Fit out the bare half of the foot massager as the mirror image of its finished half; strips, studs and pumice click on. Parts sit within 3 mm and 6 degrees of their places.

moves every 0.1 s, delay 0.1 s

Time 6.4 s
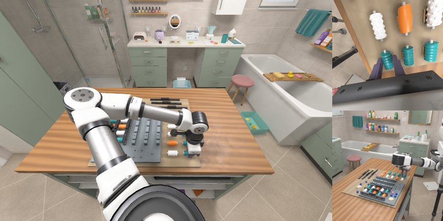C545 R528644321500600500501500600024e441561317

hold
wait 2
R499491500500500499500
R495481501
R482471504500500498500
R469469507500500497500
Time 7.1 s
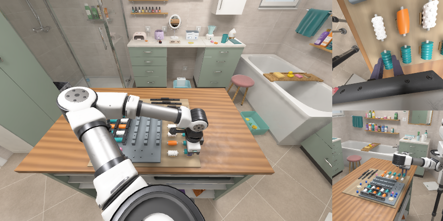C545 R525638322501600500502500600024e437558312

R465475509500500497500
R468484508500500498500
R472489507500500498500
R473490507
R472491507500500498500
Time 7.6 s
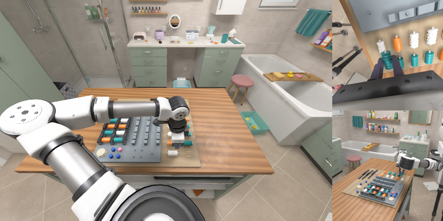C545 R510629325506600500501500600024e422557294

R472493507
R472494507500499498500
R470494508500499498500
R460494511500500497500
R450494513500500497500
